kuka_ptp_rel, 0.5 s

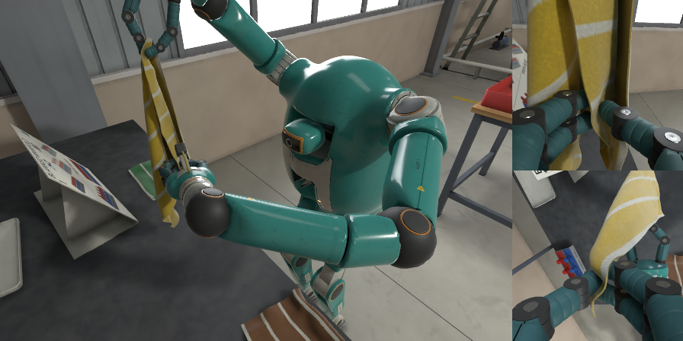R joints 138 37 -70 54 99 -108 -110, 504 -36 1388, 42 2 -91, -86 33 -39, 0, tips 0 -5 146, 12 5 148, -12 4 147. L joints 78 49 -52 80 -32 61 -160, 502 -13 1146, -18 -96 -22, -98 18 0, 0, tips 0 9 146, 12 -7 147, -12 -8 147. Torso joints 479. Base. Camera 667 527 1513, -45 -67 -59, -81 58 -4

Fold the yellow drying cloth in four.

L: SET_thumb({thumb_x 0.0, thumb_y -5.6, thumb_z -1.5})
L: SET_index({index_x 0.0, index_y 4.0, index_z -0.8})
L: SET_middle({middle_x 0.0, middle_y 4.8, middle_z -0.8})
